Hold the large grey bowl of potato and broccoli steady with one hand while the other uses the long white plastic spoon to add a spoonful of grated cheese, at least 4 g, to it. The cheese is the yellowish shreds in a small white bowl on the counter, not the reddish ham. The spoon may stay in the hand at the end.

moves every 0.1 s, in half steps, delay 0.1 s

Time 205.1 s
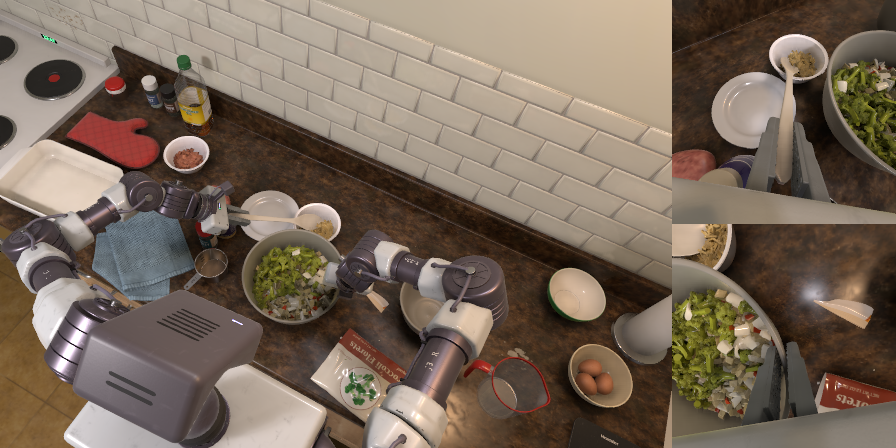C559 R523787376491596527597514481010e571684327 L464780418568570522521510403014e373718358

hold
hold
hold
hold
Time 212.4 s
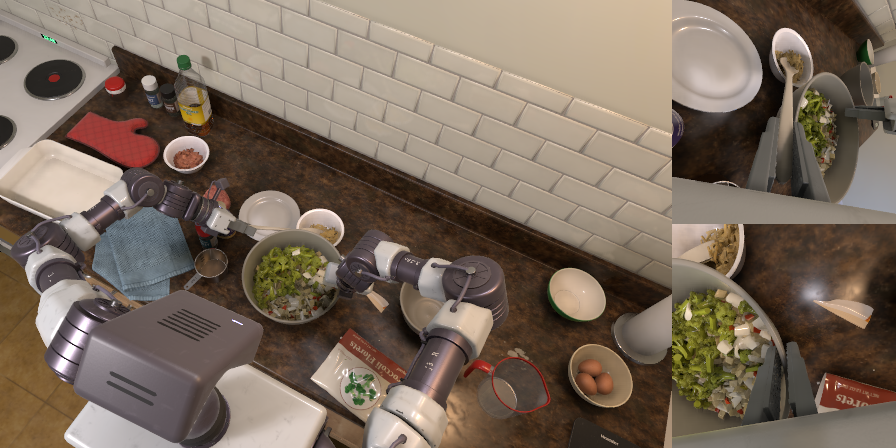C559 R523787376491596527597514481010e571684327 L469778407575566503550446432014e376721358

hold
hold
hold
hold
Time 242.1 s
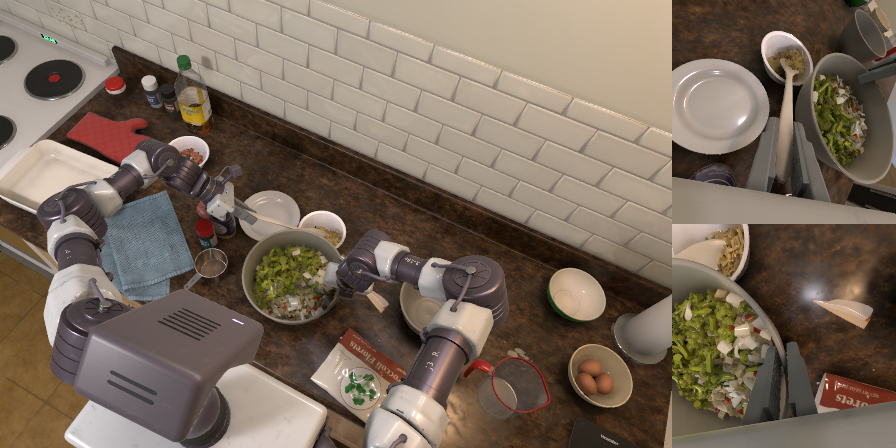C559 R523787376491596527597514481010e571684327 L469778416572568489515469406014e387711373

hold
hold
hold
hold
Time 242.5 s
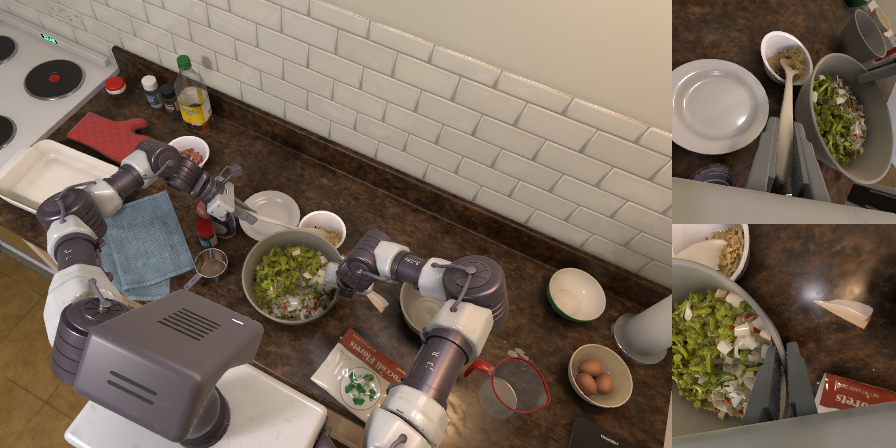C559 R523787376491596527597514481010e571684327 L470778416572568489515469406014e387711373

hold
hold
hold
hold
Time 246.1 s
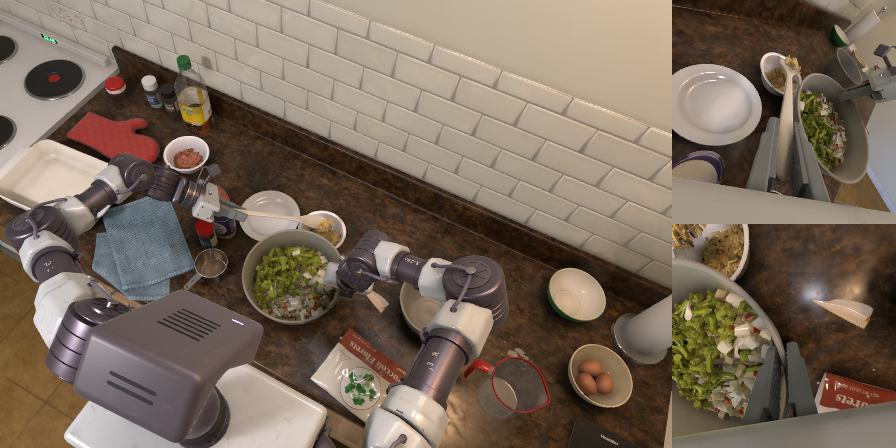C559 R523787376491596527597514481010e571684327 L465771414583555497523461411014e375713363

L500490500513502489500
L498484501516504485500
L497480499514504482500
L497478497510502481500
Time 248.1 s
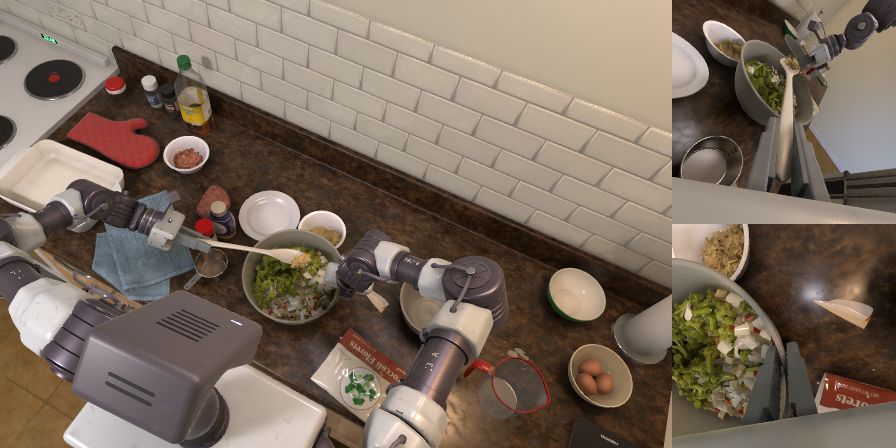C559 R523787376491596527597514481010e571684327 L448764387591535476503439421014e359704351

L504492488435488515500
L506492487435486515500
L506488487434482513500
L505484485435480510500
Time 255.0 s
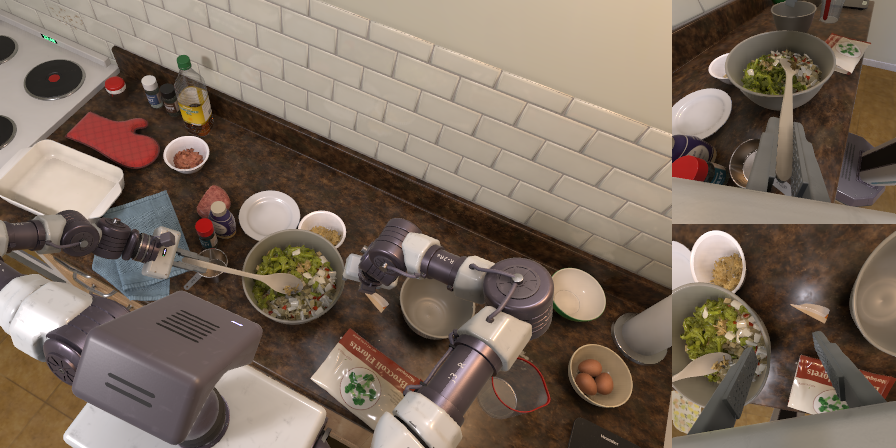C559 R536765370493596527597512481070e582667317 L445770378584555500483525405014e351686345

R515486494
hold
hold
hold
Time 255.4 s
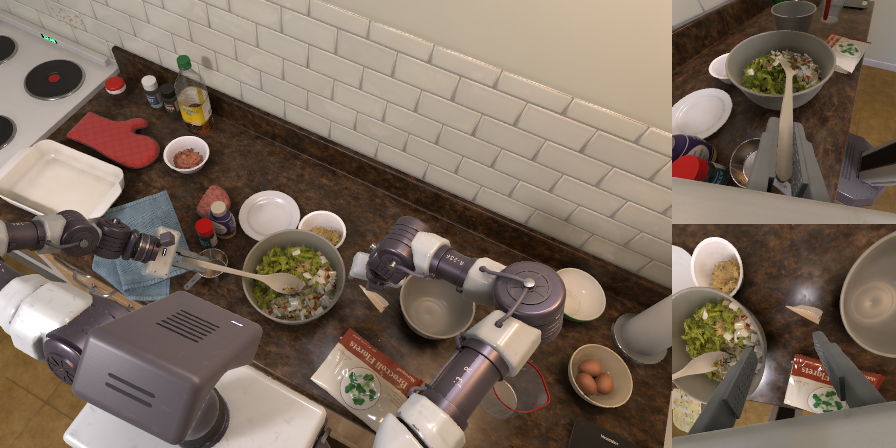C559 R537763370493596527597512481070e584666316 L445770378584555500483525405014e351686345

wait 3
R500500496
hold
hold
R503498497
Re500496500
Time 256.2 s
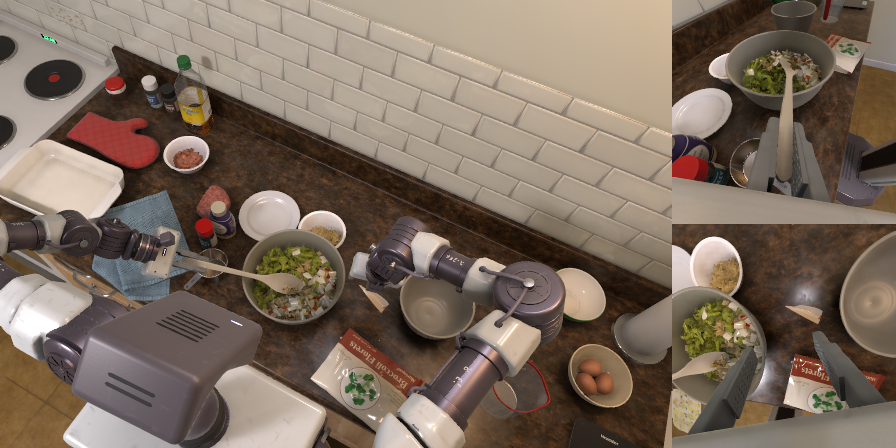C559 R537763370494596527597512480070e584666316 L445770378584555499483525405014e351686345

hold
hold
hold
hold
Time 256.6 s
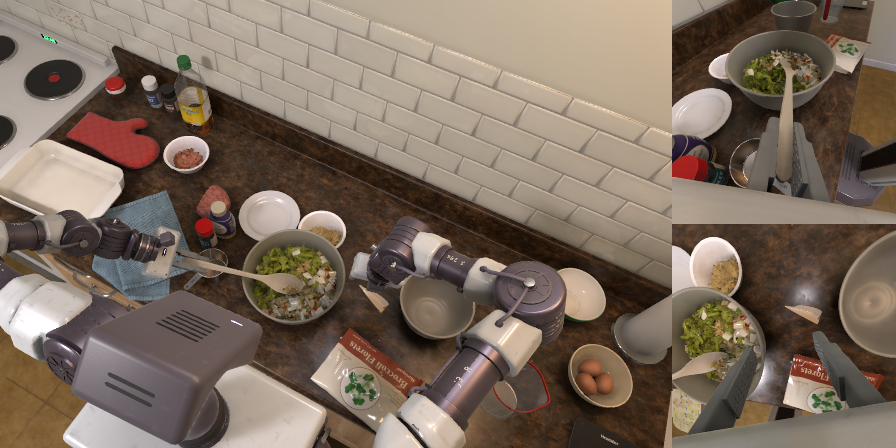C559 R538763370494596527597512480070e584666316 L445770378584555499483525405014e351686345

hold
hold
hold
hold
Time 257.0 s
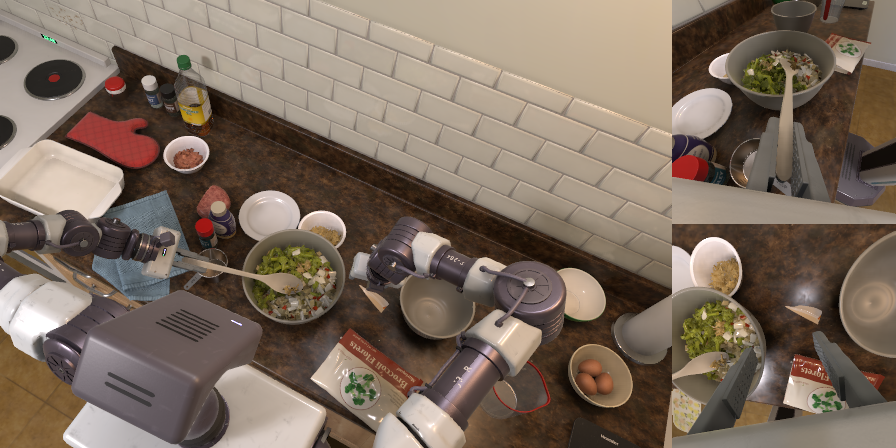C559 R538763370493596527597512481070e584666316 L445770378584555500483525405014e351686345

hold
hold
hold
hold
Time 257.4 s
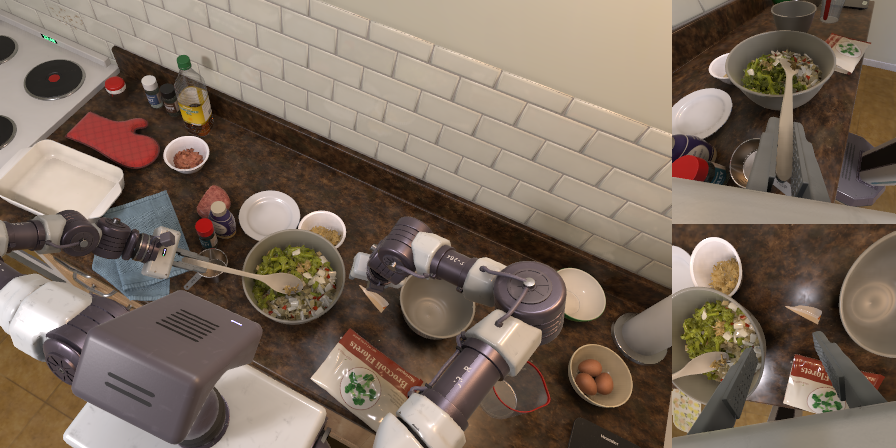C559 R538763370493596527597512481070e584666316 L445770378584555500483525405014e351686345

done
